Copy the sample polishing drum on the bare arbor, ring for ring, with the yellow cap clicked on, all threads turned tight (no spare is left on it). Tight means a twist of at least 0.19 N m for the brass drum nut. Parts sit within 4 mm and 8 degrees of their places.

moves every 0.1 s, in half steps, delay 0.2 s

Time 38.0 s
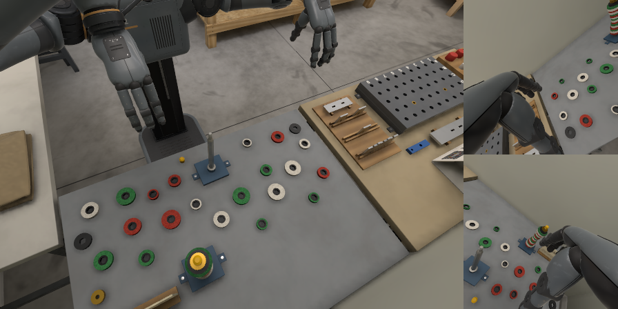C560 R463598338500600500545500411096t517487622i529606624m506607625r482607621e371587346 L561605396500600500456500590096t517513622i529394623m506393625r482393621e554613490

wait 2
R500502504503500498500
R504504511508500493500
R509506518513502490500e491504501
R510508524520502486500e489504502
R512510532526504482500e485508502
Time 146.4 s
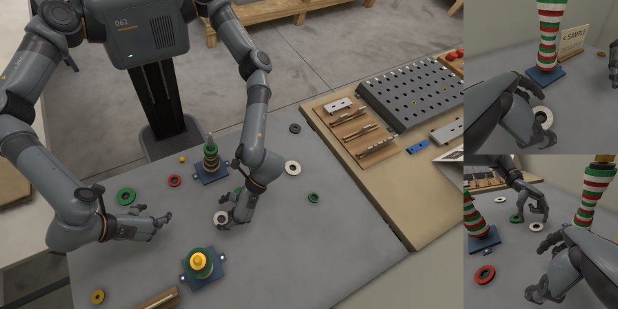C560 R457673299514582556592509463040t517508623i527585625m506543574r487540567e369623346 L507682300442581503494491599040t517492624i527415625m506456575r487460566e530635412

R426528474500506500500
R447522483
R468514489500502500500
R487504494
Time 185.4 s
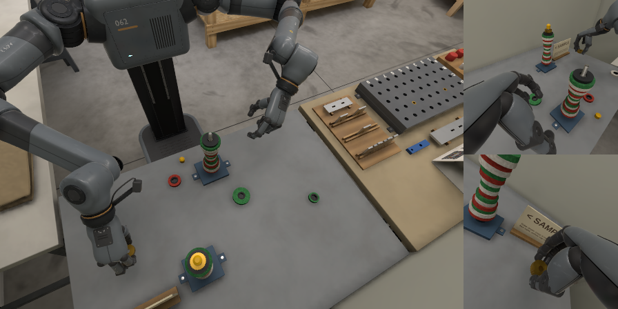C560 R447664274499600499529499404026t517526623i525567625m506569624r487542557e363606346 L526645358443582503494491599039t517492616i527416617m506457575r487460566e558615470

R562452575502460499500e504478500
R561450573502462499500e504478500
R561450573503462501500
R559450574501462502500
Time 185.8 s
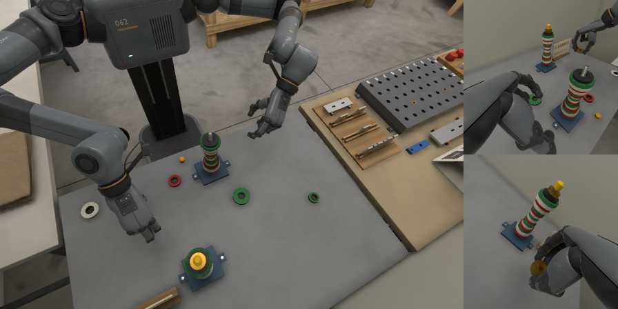C560 R460654290500600499556499417026t517526623i525567625m506569624r487542557e362601347 L526645358443582503494491599039t517492616i527416617m506457575r487460566e558615470

R561452573500462500500
R561452573502462499500
R561450573502462499500
R558452573500462500500
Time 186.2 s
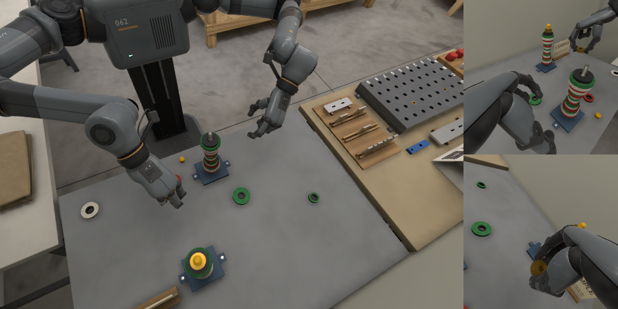C560 R473644306500600499577500436026t517526623i525567625m506569624r487542557e365598346 L526645358443582503494492599039t517492616i527416617m506457575r487460566e558615470

R559452574500462500500
R561452573502464499500e543480493
R559452572502464499500e548478494
R555454567500464500500
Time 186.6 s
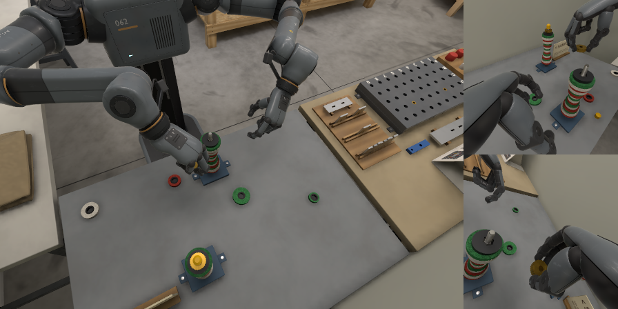C560 R486633322500600499592500460026t517526623i525567625m506569624r487542557e372595344 L526645358443582503494491599039t517492616i527416617m506457575r487460566e558615470

R535472542500478500500
R511490514
hold
R496498498
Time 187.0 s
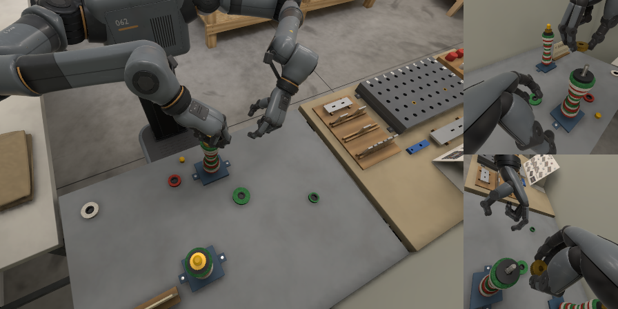C560 R495626334500600499598500479026t517526623i525567625m506569624r487542557e382591343 L527645358443582503494492599039t517492616i527416617m506457575r487460566e558615471

hold
hold
R501502509
R500504519
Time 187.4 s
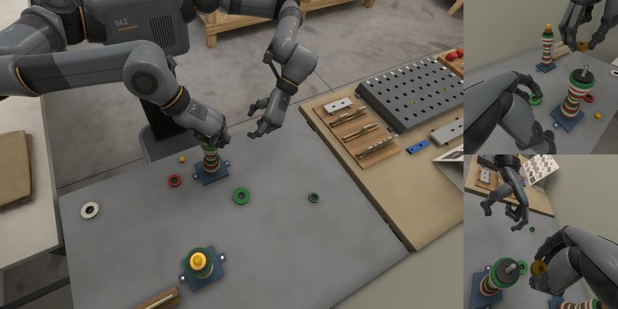C560 R495626334500600500598500479026t517526623i525567625m506569624r487542557e382591343 L526645358443582503494492599039t517492616i527416617m506457575r487460566e558615471

R497506534 L498500501
R498506543
R500510539
R500512528
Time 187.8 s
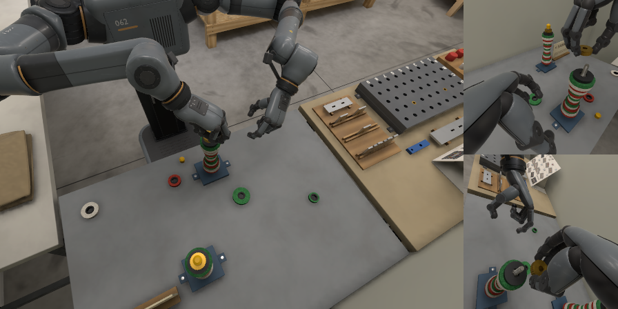C560 R495627339500600500598500479026t517526623i525567625m506569624r487542557e381591343 L526645358443582503494491599039t517492616i527416617m506457575r487460566e558615471

R499514514
R499514503
R500512500
R500506500
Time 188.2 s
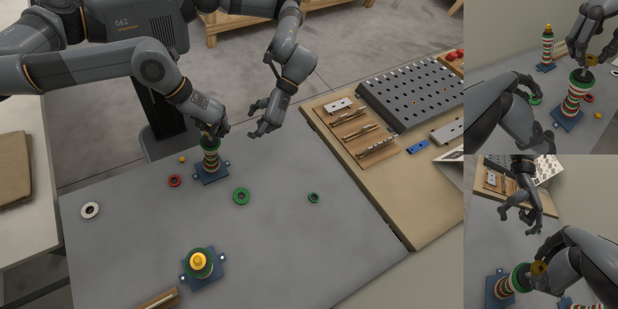C560 R495629344500600499598500479026t517526623i525567625m506569624r487542557e381592343 L526645358443582503494492599039t517492616i527416617m506457575r487460566e558615471

R500502500
hold
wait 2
R498504501
R498510501
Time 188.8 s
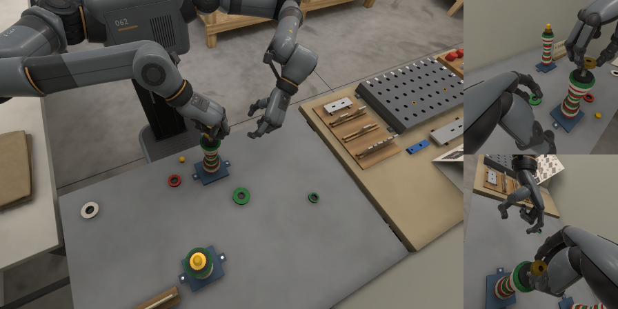C560 R495631344500600500598500479026t517526623i525567625m506569624r487542557e381593343 L526645358443582503494492599039t517492616i527416617m506457575r487460566e558615471

R500516500
R500520500
R500518500
R500512500
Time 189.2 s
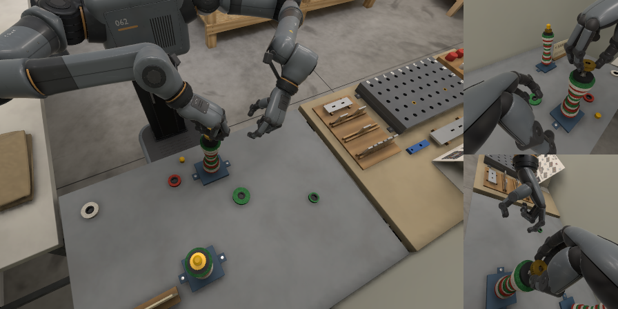C560 R495633344500600499598500479026t517526623i525567625m506569624r487542557e380594343 L526645358443582503494492599039t517492616i527416617m506457575r487460566e558615471

R500506500500512500500e503494501
R500502500500530500500
R500502500500554500500
R500504500500576500500
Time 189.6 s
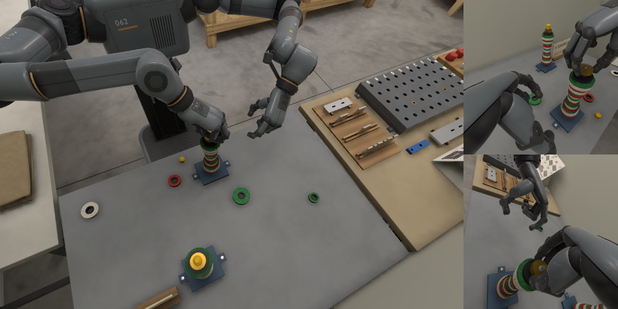C560 R495636344500600500597500476026t517526623i525567625m506569624r487542557e380595343 L526645358443582503494492599039t517492616i527416617m506457575r487460566e558615471

R499504498500588500500
R499502498500592500500e562482502
R499502498501592502500
R499504498501586502500
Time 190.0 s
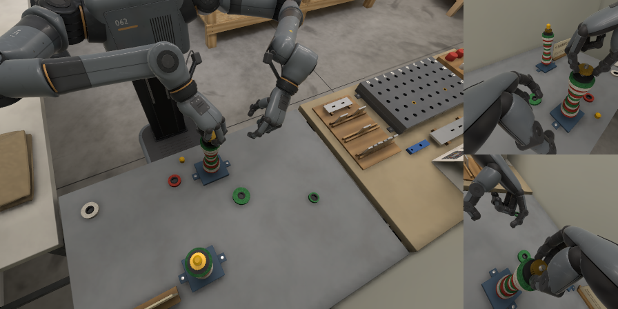C560 R495636344500600500573500432026t517526623i525568625m506569624r487542557e386593343 L526645358443582503494492599039t517492616i527416617m506457575r487460566e558615471

R499502498500564500500
R497502499498542501500e536494506
R497502499499520503500
R497502499501506502500
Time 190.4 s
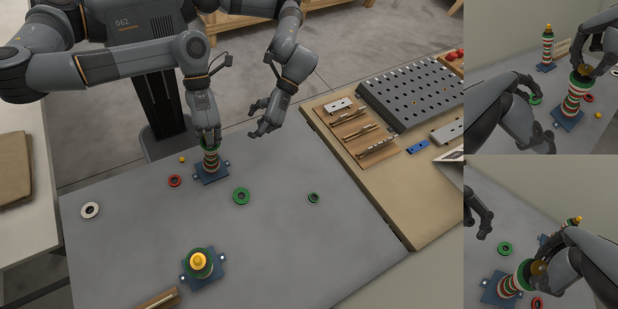C560 R496636343500600500522500402026t517526623i525568625m506569624r487542557e400590344 L527645358443582503494492599039t517492616i527416617m506457575r487460566e558615471

hold
hold
R498502501500484500500t500506499i500497499m500497499
R500502500500466500500t499500500i500499500m500499500
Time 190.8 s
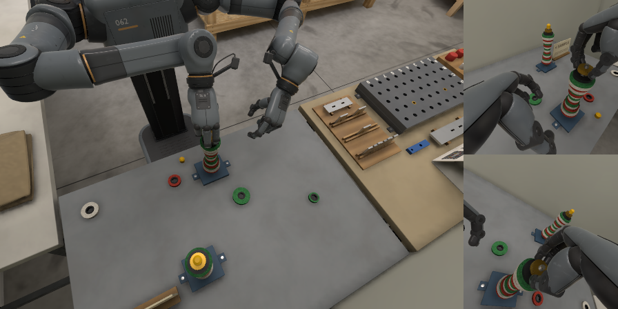C560 R496636343500600500512500401026t517526623i525568625m506569624r487542557e403590345 L527645358443582503494492599039t517492616i527416617m506457575r487460566e558615471

R498502501500438500500t500499500i500501500m500501500e446504493
R498502501501412502500t500499500i500502500m500502500
R499502503501398502500t500498500i500503500m500503500
R499498503502394499500t500498500i500503500m500503500e426516498
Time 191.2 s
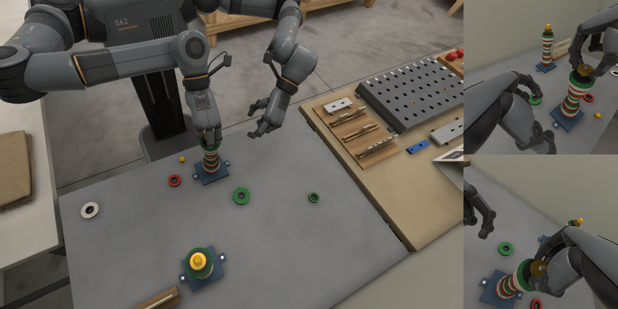C560 R495636343500600499536499407028t517524624i525568625m506569624r487542557e397590344 L526645358443582503494492599039t517492616i527416617m506457575r487460566e558615471

R498498501501394497500t500498500
R497496499501394497500t500498500m500501500r500499502
R497496499501396497500i500501500r500499505
R499496498501398497500r500498506
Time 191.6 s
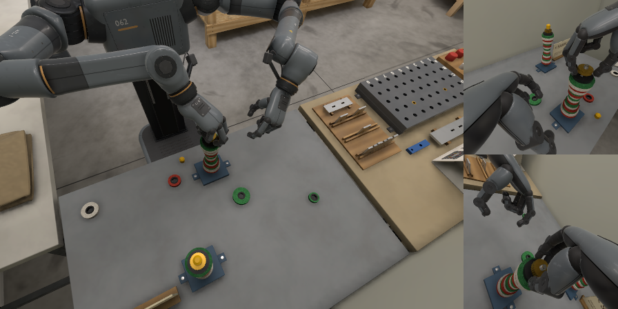C560 R495636344498600500590501457033t517522624i526572625m506573624r487542557e383593343 L526645358443582503494492599039t517492616i527416617m506457575r487460566e558615471

R501498497501398497500t500499500r500499506
R499498498501396497500r500499505
R500498500501398497500
R500498500502402499500t500502500i500498500m500498500r500500502e584514503
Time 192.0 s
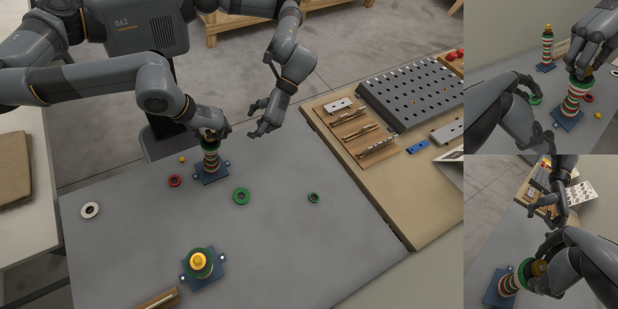C560 R494636344499600499595501530035t517521624i526573625m506573624r487540563e384598342 L526645358443582503494492599039t517492616i527416617m506457575r487460566e558615471

R501496502502422499500t500505500i500495500m500496500
R501496502501450497500m500496500
R500498500499488498500t500504500i500495500m500496500
R500498500500520500500t500499500i500496500m500496500
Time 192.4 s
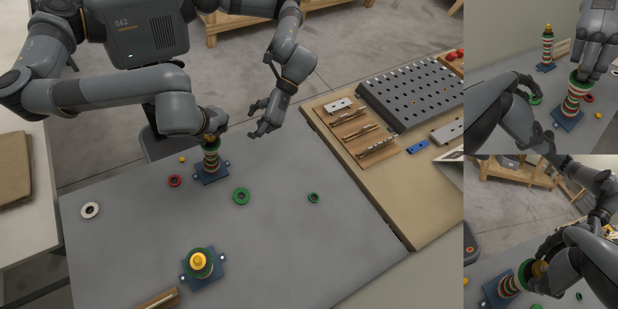C560 R494636344500600500555500584032t517523623i526571625m506571624r487540566e399602342 L527645358443582503494491599039t517492616i527416617m506457575r487460566e558615471

R502498499500556500500t500502500i500499500m500499500
R502498499500584500500t500508498i500498499m500497499r500500499e424482494
R500498500500598500500t501514497i500496499m500495498r500500497
R501498502499602498500t501514497i500494498
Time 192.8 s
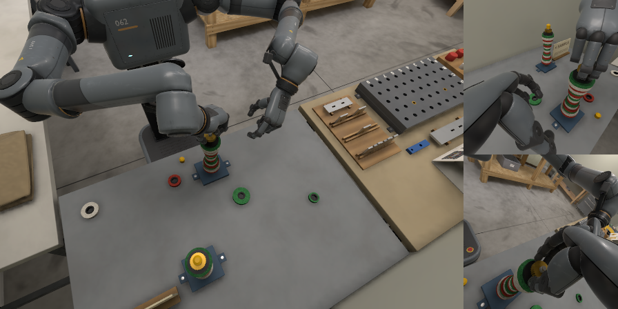C560 R495636344500600500564500577029t517523624i525567625m506569625r487540566e396602342 L526645358443582503494492599039t517492616i527416617m506457575r487460566e558615471

R501498502499602498500t502513497i499492498m500493498r500500497
R503498501499600498500r500500497
R503498501499598498500
R503496501499598498500r500500497
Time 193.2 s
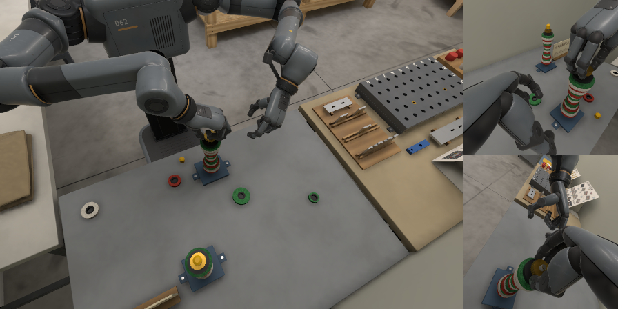C560 R495636344499600500598501522026t516526623i525568625m506569625r487540564e382596342 L526645358443582503494492599039t517492616i527416617m506457575r487460566e558615471

R503496501499600498500e533478501
R503498501499604498500r500501497
R502498499499604498500
R502496499497600499500t502511498i499493499m500494498e582480509
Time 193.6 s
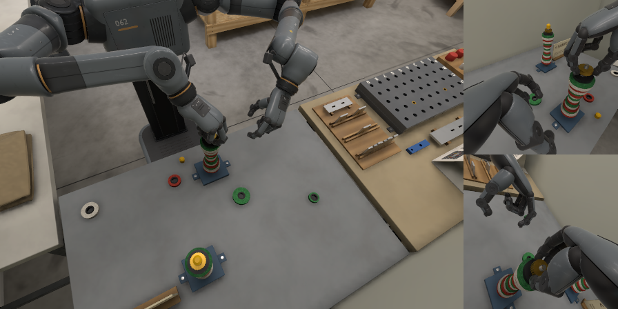C560 R495636344499600501582501443026t517525623i525567625m506569625r487540560e384591343 L526645358443582503494491599039t517492616i527416617m506457575r487460566e558615471

R500496500498580501500t501505499i500497499m500497499
R500496500498554501500t499500500i500501500m500501500r500499501
R500496500498520501500t500499500
R498498501498486501500t500499500i500502500m500502500
